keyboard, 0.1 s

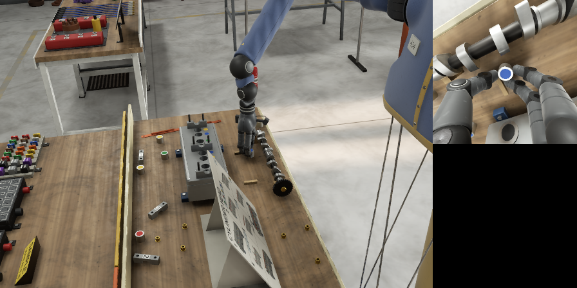R 74 1052 1649, 0 100 0, -36 0 -93, 19, tips 0 -24 176, 15 25 178, -15 10 179. Base. Camera 1081, -3 52 85, 100 5 0

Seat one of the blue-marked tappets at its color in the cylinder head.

> x12 thumb 0 6 -2 index 0 -5 -1 middle 0 -4 -1
